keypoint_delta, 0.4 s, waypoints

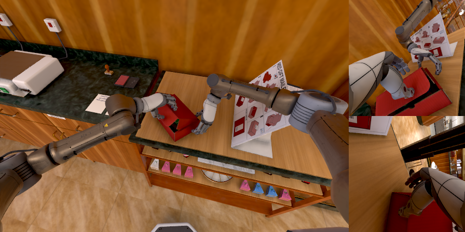R 118 656 489, -50 85 19, -5 18 -98, 72, tips 11 7 135, 25 96 135, 6 96 135, -11 97 131. L -28 546 471, 39 88 25, -74 47 -48, 50, tips 13 -17 134, 25 -83 136, 6 -83 136, -11 -84 131. Base. Head -2 50. Camera 722, 0 77 64, 100 0 0

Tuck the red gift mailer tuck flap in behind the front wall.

R499500502499501494500500503t500501499i500500500m500500500r500500500 L497523497533486524517473514t500499500i501500500m500500500 B500500500
